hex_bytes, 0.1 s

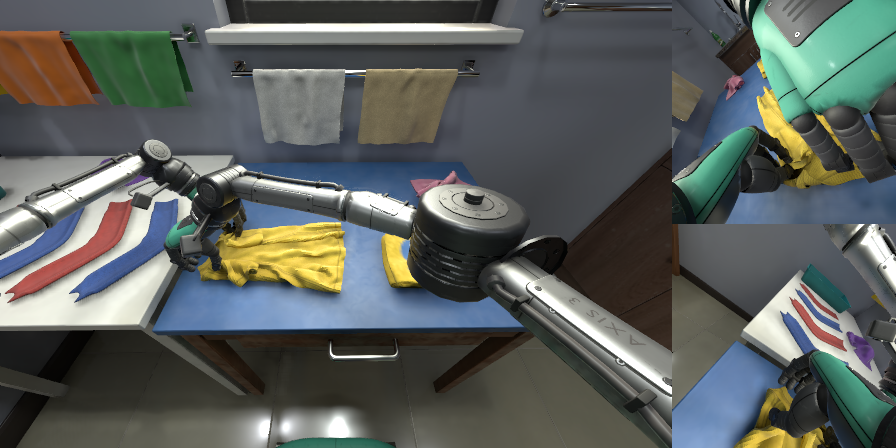R -276 416 289, -1 100 -1, -100 -1 4, 35, tips 15 22 125, 21 71 126, 4 72 125, -12 71 122, -27 74 109. L -262 445 415, 0 100 -1, -100 0 -4, 0, tips 17 -47 124, 23 -62 126, 2 -49 125, -12 -48 122, -28 -50 109. Base. Head 0 33. Camera 1218, 0 71 70, 100 0 0

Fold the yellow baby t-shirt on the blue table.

80A7EE7C17FF801814A37800800800800800800800800800800800800800800800800800800800800800FFF800800800800800800800800800800800800800800800800800800800800
